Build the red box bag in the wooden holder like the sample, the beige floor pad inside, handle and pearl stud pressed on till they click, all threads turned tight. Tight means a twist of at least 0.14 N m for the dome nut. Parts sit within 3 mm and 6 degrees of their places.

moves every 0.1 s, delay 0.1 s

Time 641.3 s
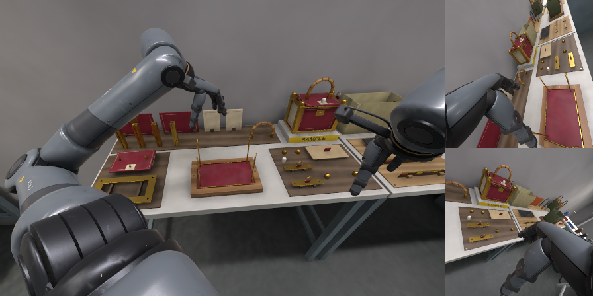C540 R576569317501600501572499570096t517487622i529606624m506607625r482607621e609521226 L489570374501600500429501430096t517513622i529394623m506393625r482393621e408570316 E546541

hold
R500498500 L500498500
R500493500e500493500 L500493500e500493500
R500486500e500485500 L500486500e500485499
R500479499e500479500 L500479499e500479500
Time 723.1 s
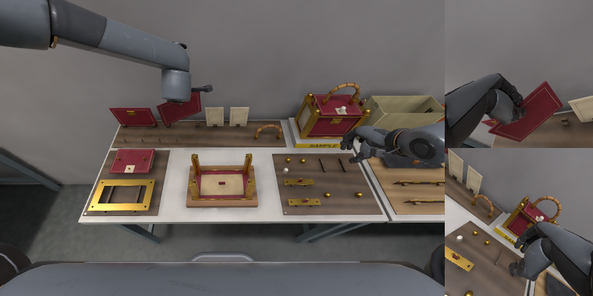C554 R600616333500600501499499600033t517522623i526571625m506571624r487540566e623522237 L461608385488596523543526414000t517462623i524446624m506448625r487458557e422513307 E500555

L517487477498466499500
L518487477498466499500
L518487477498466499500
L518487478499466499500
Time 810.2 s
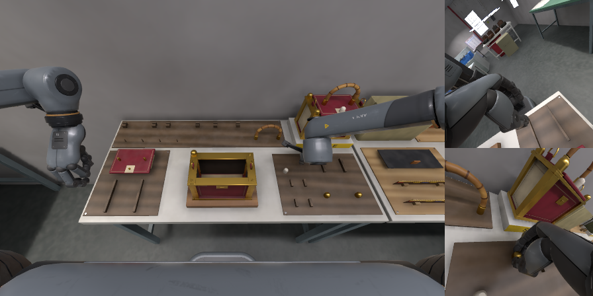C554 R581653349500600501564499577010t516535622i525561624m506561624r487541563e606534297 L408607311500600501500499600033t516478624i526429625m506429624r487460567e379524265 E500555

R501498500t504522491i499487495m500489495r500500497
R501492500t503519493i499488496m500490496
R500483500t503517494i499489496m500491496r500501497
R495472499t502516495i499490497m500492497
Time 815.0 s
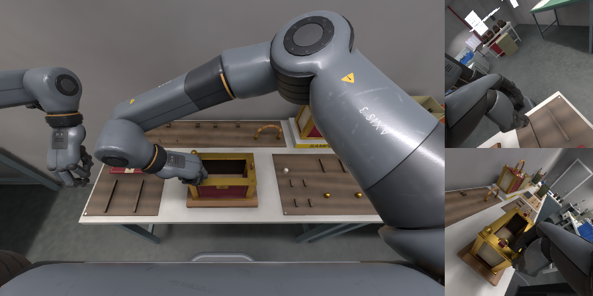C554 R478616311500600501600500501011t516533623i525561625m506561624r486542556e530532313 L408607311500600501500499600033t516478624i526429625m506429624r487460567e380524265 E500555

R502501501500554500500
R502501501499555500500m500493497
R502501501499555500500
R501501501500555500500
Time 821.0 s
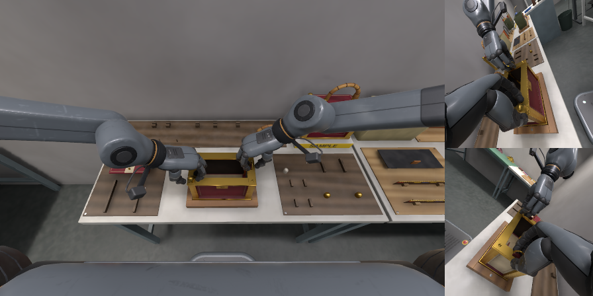C554 R523617322500600501400500499011t517532623i525560625m506560625r487540567e611525287 L477617310499600500408499462025t517474623i525433624m506433625r487460566e386521278 E500555

Rt500504500i499494500m500495500
R499501500t500504500i500499500m500495500
R500503500t500504500i500500499m500500499
R501504499t501507498i499493498m500496498 L500500500
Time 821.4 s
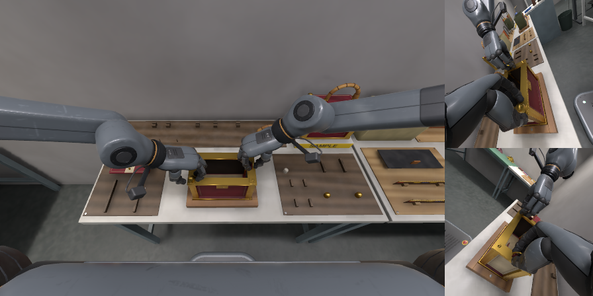C554 R523617322500600501400500499003t517536624i524557625m506555625r487540567e612525287 L477617310499600500408499462025t517474623i525433624m506433625r487460566e386521278 E500555

R500505499t503523490i499485494m500489494r500500498
R500504499t505536480i498477490m500482490r500500497
Rt507541476i498475488m500482489
Rm500481489r500500497
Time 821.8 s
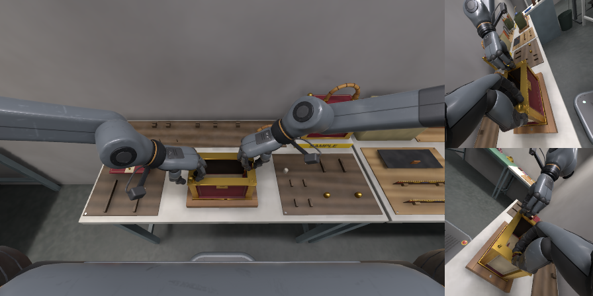C554 R522617322500600501400500499001t516537623i524556625m506553624r487540564e611525288 L477617311499600500408499462025t517474623i525433624m506433625r487460566e386521278 E500555

R502504499500500500500t507540476r500500497
Rr500500497
Rr500500497
Lt500496500i500504500m500505500
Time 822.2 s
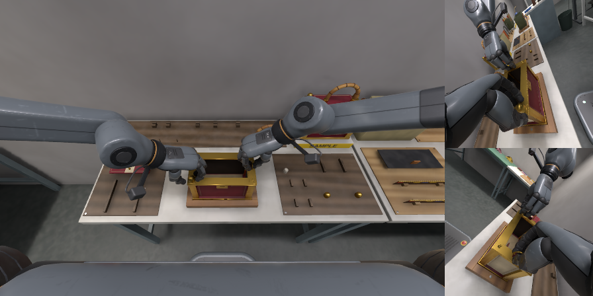C554 R522617322499600501400499500000t516538623i524556625m506553624r487541561e612525287 L477617311499600500408499462025t517474623i525433624m506433625r487460566e386521278 E500555

Rt507538477m500481488r500501497 L500500501500501500500
R501504499 L501500501500502500500t500496500i500504500m500505500
L501500501t500497500i500504500m500504500
Rr500501499 L500500501500501501500t500497500
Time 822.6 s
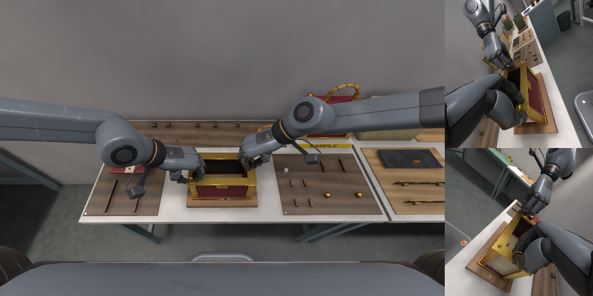C554 R522617322499600501400499500000t516538623i524556625m506553624r487541558e612525287 L477617311499600500407499463017t517470623i525437624m506438625r487460566e386521278 E500555

L500500501500502500500t500501500i500499500m500501499
L500500501500506500500t501491497i500505498m500506497r500500499
L499500501500516500500t502480493i499510496m500510495r500500497
L499500501500526500500t502478492i499512496m500511495
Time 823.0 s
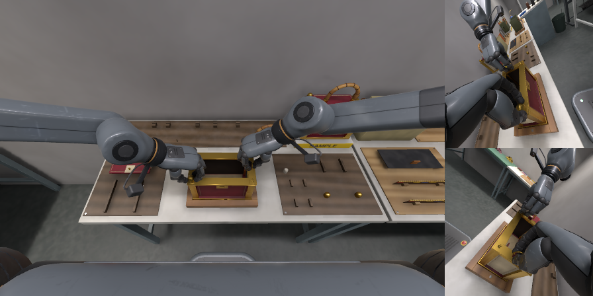C554 R522617322499600501400499500000t516538623i524556625m506553624r486542557e612525287 L477617311499600500405499470013t517468623i525438624m506440624r487460566e385522278 E500555

L500500500500537500500t502477491i499513495m500512494r500500497
L500500500500545500500t502477491i499514495r500500497
L500499500500551500500t502478491r500500497
L500499501500554499500t502479492i499513496m500511495r500500497
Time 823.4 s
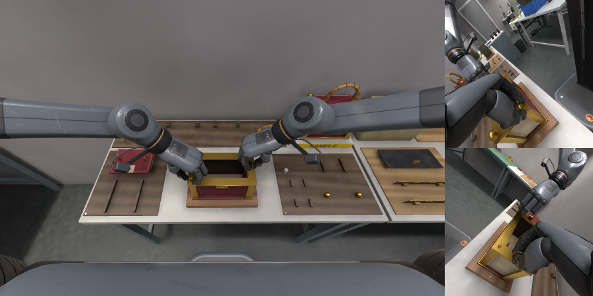C554 R522617322499600501400499500000t516538623i524555625m506553624r486542557e612525287 L477617311499600500404499527010t517466622i525438624m506440624r487460562e385530282 E500555

L501499501500556499500t502480493i499512496r500500497
L501499500500556500500t502482493m500510495
L501499500501556501500t502483494i499511496m500509496r500499498
L501499500501556501500t501485495i499510497m500508497e541498532
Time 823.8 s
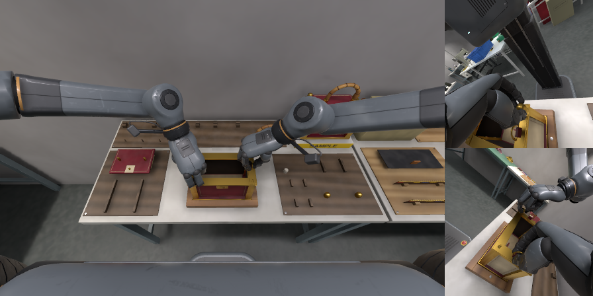C554 R522617322499600501400499500000t516538623i524555625m506553624r486542557e612525287 L478617311500600500454500589011t517467622i525438624m506441624r487460559e397536297 E500555

L501499500500556501500t501486495i499509497m500507497r500499499
L501499500500555501500r500499499
L501500500501555500500t501487496i499508497m500506497r500499499
L501500500501556500500r500499499
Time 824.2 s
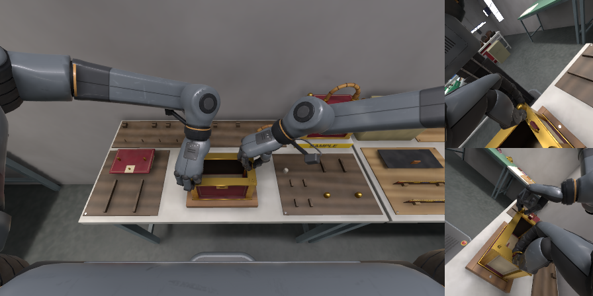C554 R522617322499600501400499500000t516538623i524555625m506553624r486542557e612525287 L478617311500600500534500594011t517467623i525438624m506441624r487458557e413535309 E500555

L501499500501556501500t501486495i499509497e531485510
L501500500501556501500t501485495m500506497
L500500500501556500500t500484494i499510497m500507497
L500500500501556500500t501483494
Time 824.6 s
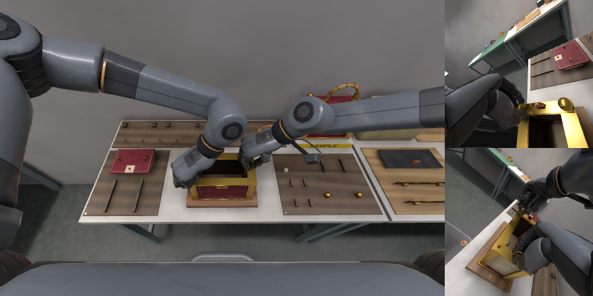C554 R522617322499600501400499500000t516538623i524555625m506553624r486542557e612525287 L478617311500600500592500538011t518467623i525438624m506441624r486457556e426531314 E500555

L500500500501556500500t501482494m500508497
L500499500501555500500e505477495
L500499500501547500500t501483494
Rt507538478i498475487m500480487 L500500500500537500500t501484495m500507497
